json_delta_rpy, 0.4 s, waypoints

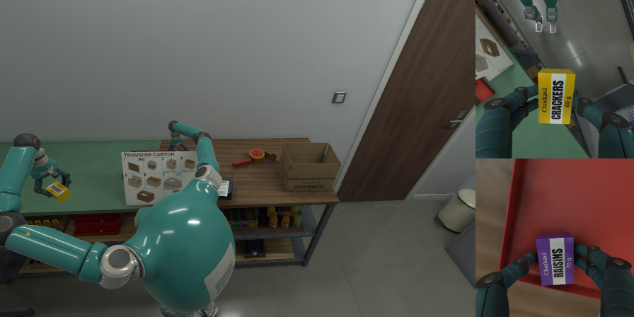R 523 -552 22, 1 2 -100, 56 83 2, 58, tips 0 -38 145, 12 37 147, -12 37 147. L 495 150 350, 0 0 -100, -1 100 0, 44, tips 0 32 145, 12 -29 147, -12 -29 147. Base. Camera -462 361 1135, 37 -66 -66, -85 -52 4

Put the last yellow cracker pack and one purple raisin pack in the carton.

{"right": {"position": {"x": -0.1, "y": 0.7, "z": -0.9}, "grip": 0.40, "thumb": {"thumb_x": 0.0, "thumb_y": 4.5, "thumb_z": 0.0}, "index": {"index_x": 0.0, "index_y": -4.5, "index_z": 0.0}, "middle": {"middle_x": 0.0, "middle_y": -4.5, "middle_z": 0.0}}, "left": {"position": {"x": 0.3, "y": 0.0, "z": -0.4}, "rotation": {"roll": 0.0, "pitch": 0.1, "yaw": 0.0}, "grip": 0.24, "thumb": {"thumb_x": 0.0, "thumb_y": -10.2, "thumb_z": -2.7}, "index": {"index_x": 0.0, "index_y": 8.9, "index_z": -1.9}, "middle": {"middle_x": 0.0, "middle_y": 8.9, "middle_z": -1.9}}}
